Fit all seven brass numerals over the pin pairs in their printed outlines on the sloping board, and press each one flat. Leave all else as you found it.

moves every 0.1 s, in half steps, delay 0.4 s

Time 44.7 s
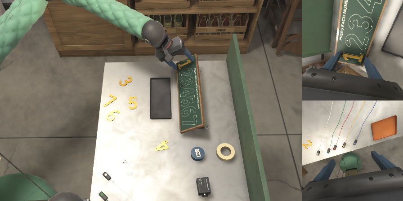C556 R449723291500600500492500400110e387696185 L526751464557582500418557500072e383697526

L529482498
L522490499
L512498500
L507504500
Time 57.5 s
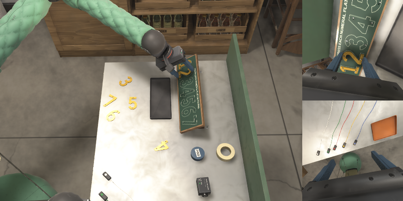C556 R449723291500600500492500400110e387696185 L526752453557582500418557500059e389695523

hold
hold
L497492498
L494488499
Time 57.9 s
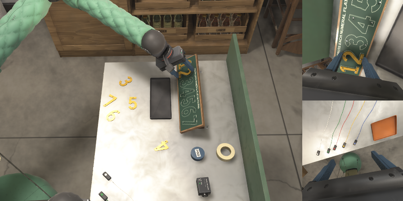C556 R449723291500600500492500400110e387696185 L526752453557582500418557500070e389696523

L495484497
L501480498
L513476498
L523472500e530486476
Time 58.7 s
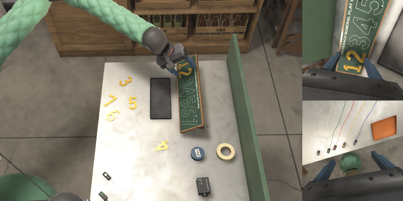C556 R449723291500600500492500400110e387696185 L528748453557582500418557500072e389695522

L505504499
L504506498
L502502497
L501502498
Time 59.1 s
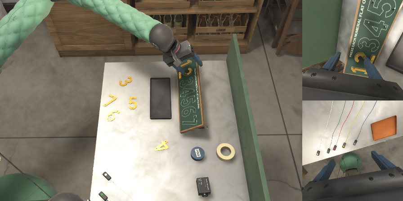C556 R449723291500600500492500400110e387696185 L533746453557582500418557500072e393692519

L501502498501500498500
hold
hold
L497492498
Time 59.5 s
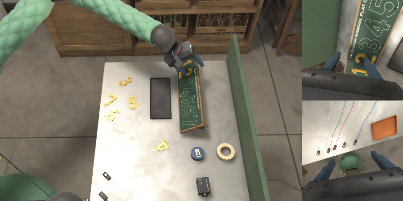C556 R449723291500600500492500400110e387696185 L534746453557582500418557500072e394692518

L492480498500498500500
L483456497499496502500
L473432498497494505500e499478495
L455416497493490512500e493472496
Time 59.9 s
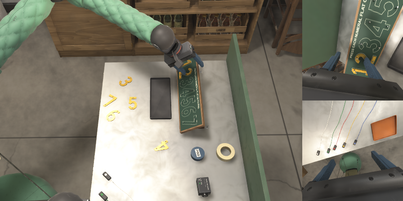C556 R449723291500600500492500400110e387696185 L534746453557582500418557500072e394692518

L437410498490484517500e488468497
L413420498490480522500e478476506
L394432496489478523500e470480512
L379460497489478526500e463492520
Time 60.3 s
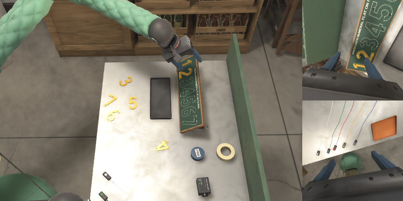C556 R449723291500600500492500400110e387696185 L531737453555584501416555496072e392690519

L370482496489478526500e461502523
L368508497491478527500e462514526
L372528497494476526500e464520525
L379552497494476526500e467528525
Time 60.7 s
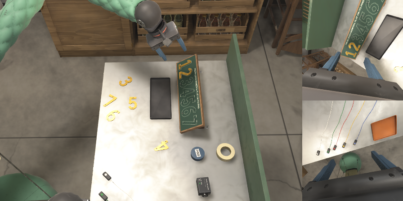C556 R449723291500600500492500400110e387696185 L512722452542591500411541480072e385685522

L389570496494476526500e474532522
L405582496497476526500e483534518
L423586497498478524500e494530510
L445588498497480521500e501526505
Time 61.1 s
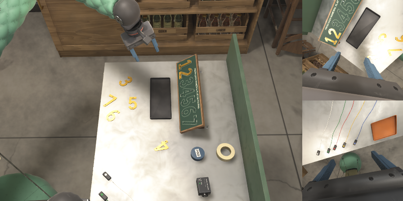C556 R449723291500600500492500400110e387696185 L486725452525597500410523463072e374687529

L464578498499484518500e508518502
L478566499500490512500e516514496
L488552497500494507500e513510498
L492536498
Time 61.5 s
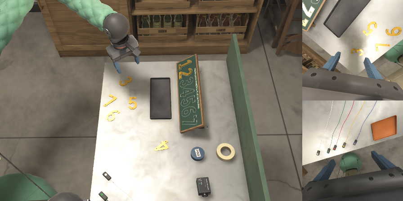C556 R449723291500600500492500400110e387696185 L468743452508600500415507448072e368695534

L497520498
hold
L498500499
hold
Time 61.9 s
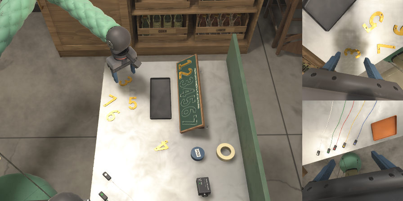C556 R449723291500600500492500400110e387696185 L464757452500600500419500442072e368699535

hold
L498506499
L498516499498498499500
L498520499
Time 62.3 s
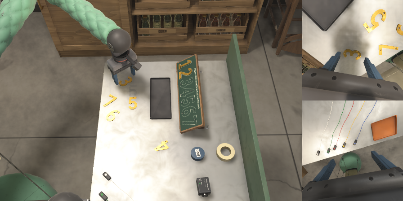C556 R449723291500600500492500400110e387696185 L464759452500600500418500442072e368700535

L497518501
L498512499
L498508499
hold
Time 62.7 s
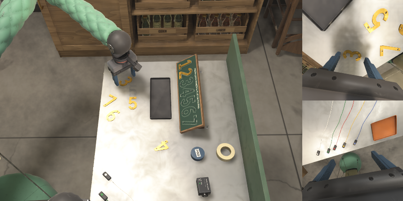C556 R449723291500600500492500400110e387696185 L464761452500600499419500441072e368701535

L497500498
L497500498500500500473
hold
hold
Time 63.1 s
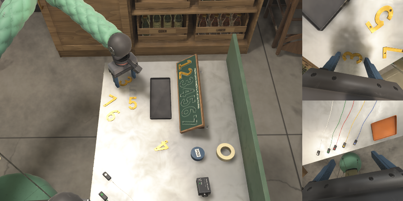C556 R449723291500600500492500400110e387696185 L464764452500600499419500441072e368702535

hold
hold
hold
L498490499
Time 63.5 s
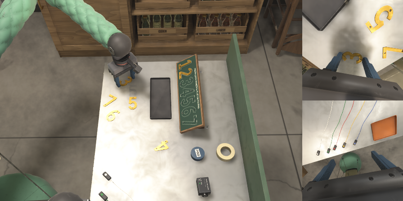C556 R449723291500600500492500400110e387696185 L464764452500600499419500441059e368702535

L501476498501502498500
L514458496501506494500e512478491
L530446492502512489500
L555442486502520480500
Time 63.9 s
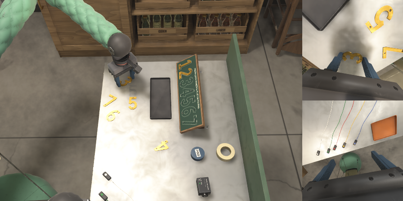C556 R449723291500600500492500400110e387696185 L464764452500600500419500441059e368702535

L581444480503526471500
L601452478505532468500e548468470
L614456476508536463500e553466464
L619464474511534462500e556474463
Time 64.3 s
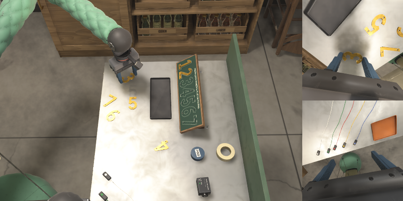C556 R449723291500600500492500400110e387696185 L469756451506600500415505447059e369699534

L616474475512532463500e559484463
L613484478513532466500e559488463
L600494480514528469500e552492466
L585502485512522472500e548500470
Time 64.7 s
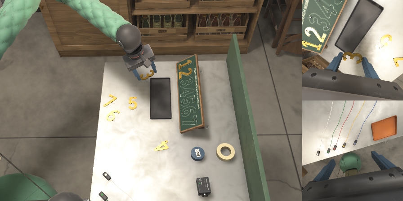C556 R449723291500600500492500400110e387696185 L490747447529596500409527468059e377693529

L567508488510516478500e541502473
L552512491507512483500
L536516493505506491500
L523514497503502495500
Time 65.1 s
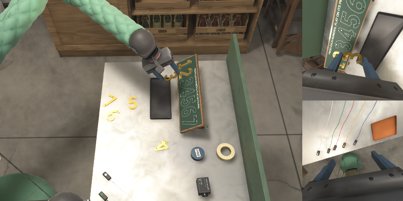C556 R449723291500600500492500400110e387696185 L513745442549587500413549491059e386690523

L511510497
L503504499
hold
hold
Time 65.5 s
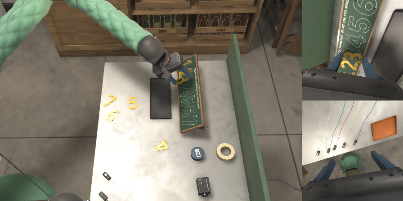C556 R449723291500600500492500400110e387696185 L524748441557582500418557499059e392691519

hold
hold
hold
L500498500
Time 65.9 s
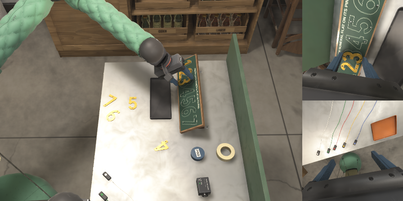C556 R449723291500600500492500400110e387696185 L525750441558582500418558500059e393691518

L503502499497500501500
L503502499
hold
L498498499
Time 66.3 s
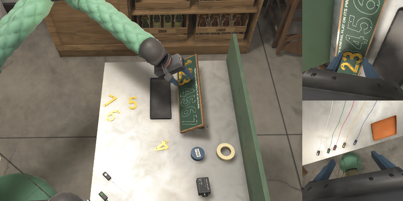C556 R449723291500600500492500400110e387696185 L525750441558582500418558500059e393691518

hold
L499498497
L499498497
L499498497
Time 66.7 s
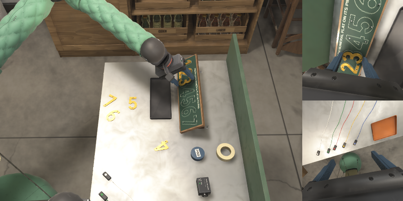C556 R449723291500600500492500400110e387696185 L526751441557582499418557499059e394692518

L500498500
L501500498
hold
hold
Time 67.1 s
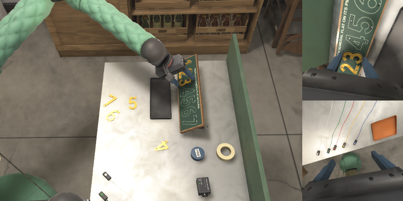C556 R449723291500600500492500400110e387696185 L526751441557582499418557499059e394692518

hold
L498496499500500500513
hold
hold
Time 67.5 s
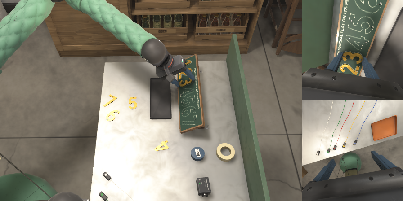C556 R449723291500600500492500400110e387696185 L526752441557582499418557499059e394692518

hold
hold
hold
L496494500
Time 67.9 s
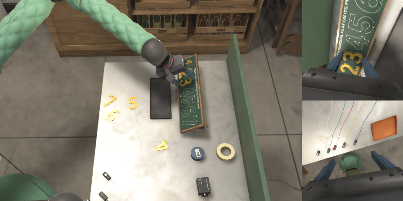C556 R449723291500600500492500400110e387696185 L526752441557582499418557499070e394692518

L492490498
L494484499
L501478498
L513474498
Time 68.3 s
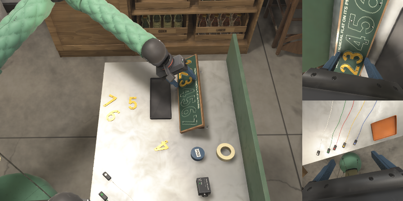C556 R449723291500600500492500400110e387696185 L526752441557582499418557499072e394692518

L526472495e530484473
L534474497
L534478497
L523488500
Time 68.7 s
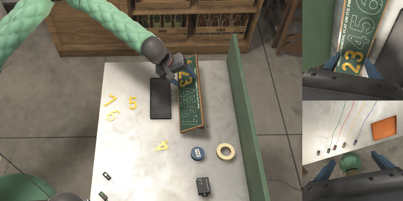C556 R449723291500600500492500400110e387696185 L526749441557582499418557499072e394692518

L512498500
L505504499
L504506498
L504504498
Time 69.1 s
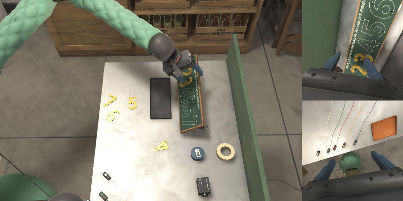C556 R449723291500600500492500400110e387696185 L533745441557582499418557499072e398689514

hold
hold
L497492498
L492480498
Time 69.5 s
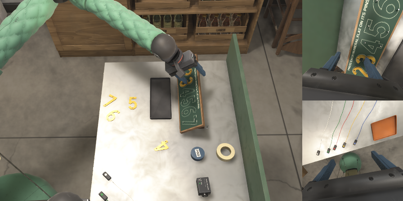C556 R449723291500600500492500400110e387696185 L535746441557582499418557499072e399689513

L484454495499498502500e502484492
L477430489497494505500e504472486
L467410469493488512500e512462475
L456408449490484517500e520456465
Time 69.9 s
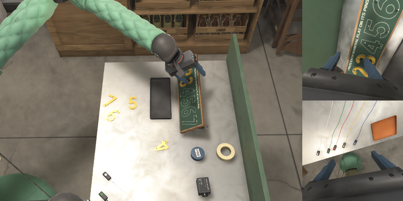C556 R449723291500600500492500400110e387696185 L535745441557582499418557499072e399689513

L449420424490480522500e529452454
L443438404490478524500e538452443
L439466390490478524500e543460437
L440486381490478524500e548466433
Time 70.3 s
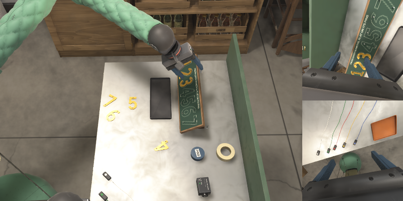C556 R449723291500600500492500400110e387696185 L530731437552586500415551492072e398684512

L441512380492476525500e556476428
L445530384492476525500e557484429
L447550388492476525500e558494428
L452564396495476525500e560504429
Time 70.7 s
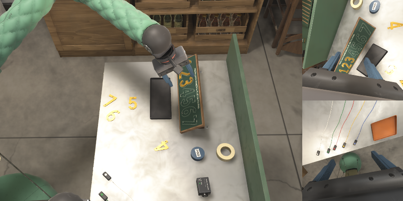C556 R449723291500600500492500400110e387696185 L518721417537593500410535475072e402674503

L459578411496476523500e560518433
L465588424496478523500e560526438
L476584449498482520500e552536451
L483578465498484515500e544538461
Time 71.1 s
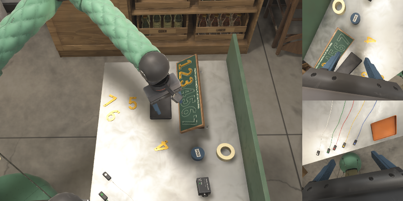C556 R449723291500600500492500400110e387696185 L507729393520598500411518458072e412669490

L488568481498488511500e534536474
L493554492499494506500e525530480
L497536498
L497522501
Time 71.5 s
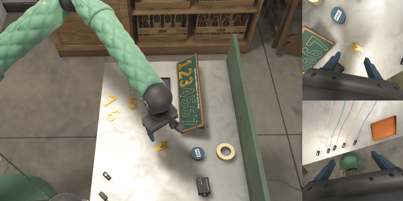C556 R449723290500600500492500400110e387696185 L501747378504600501417504444072e421672479

L499508502
hold
hold
hold
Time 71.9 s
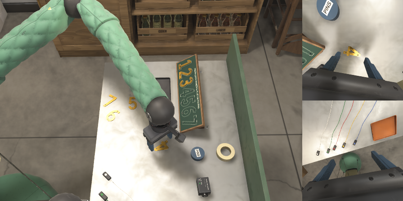C556 R449723290500600500492500400110e387696185 L500758376500600500420500441072e425677476

hold
hold
L498498503
L497498505
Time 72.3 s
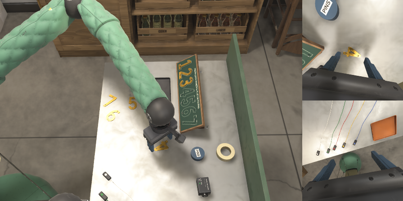C556 R449723291500600500492500400110e387696185 L500759376500600500419500441072e426677476

hold
hold
hold
L499506502500496500500
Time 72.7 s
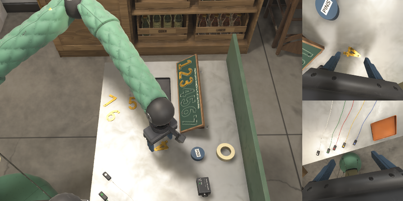C556 R449723291500600500492500400110e387696185 L500759377500600500420500441072e426677476

L499516502
L499522502500496500500
L499518502
L499514502
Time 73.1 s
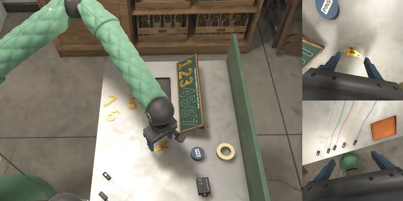C556 R449723291500600500492500400110e387696185 L500759377500600500420500441072e426678477

L499508502
L497504501
hold
L497500501500500500473
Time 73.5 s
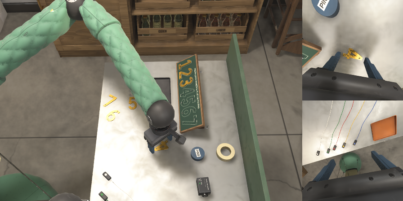C556 R449723291500600500492500400110e387696185 L500764377500600500421500439072e426680477

hold
hold
hold
hold
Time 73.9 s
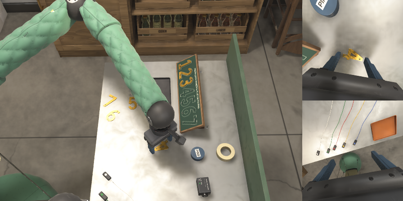C556 R449723291500600500492500400110e387696185 L500764377500600500421500438072e427680477

hold
L499490502
L499478502500498500500e503494490
L501464510500484496500e496484495
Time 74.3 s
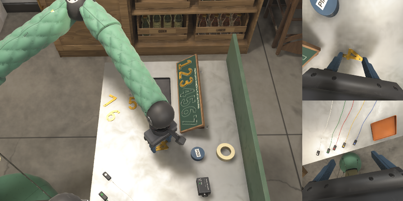C556 R449723291500600500492500400110e387696185 L500764377500600500421500438059e427680477

L504456521498468492500e490482506
L508454535496448486500e481480517
L513458545496432484500e476476521
L517462554492422482500e472478525
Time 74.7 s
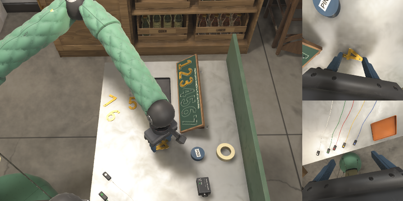C556 R449723291500600500492500400110e387696185 L500762377500600500422500437059e426679477

L520466558489418480500e469482529
L520470565485414478500e466486534
L522472566483414478500e469490533
L522476566478414478500e477522544
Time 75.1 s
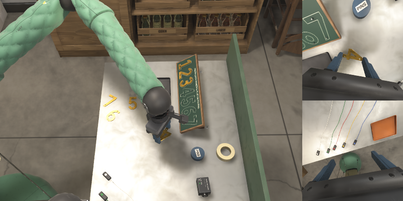C556 R449723291500600500492500400110e387696185 L503754384510599500454505412059e421673481

L523480567475416479500e481538549
L525486568473416479500e479532543
L524484565468418479500e477518535
L525488563466420478500e476518533
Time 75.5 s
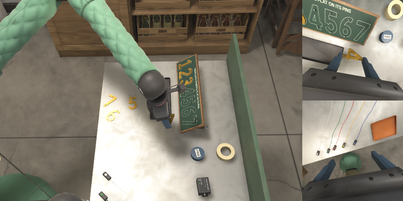C556 R449723291500600500492500400110e387696185 L508748397526597500514496401059e412668490

L526490562464422479500e479522532
L525496556465432480500e487542534
L525500552464438482500e493558535
L523506544470448485500
